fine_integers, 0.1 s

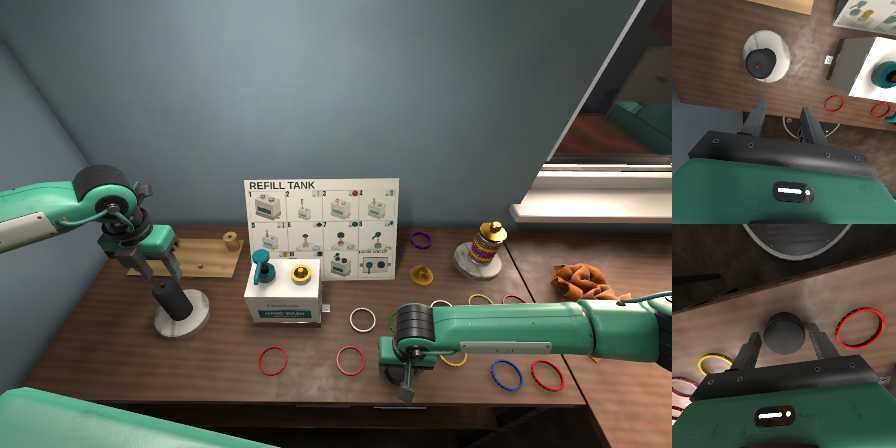R 401 -83 24, 0 0 -100, -11 99 0, 70. L 416 430 250, 0 0 -100, 15 -99 0, 51. Base. Camera 134 17 749, 69 13 -71, 18 -98 0
40125,-8267,2418,-1785,31333,-50,7015,41624,42979,25042,-31285,-2364,19,5054,0,0,0

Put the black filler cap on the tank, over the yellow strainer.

40131,-8240,2450,-1920,31336,-66,5215,41627,42999,25028,-31268,-2366,40,5054,10,-5,-2
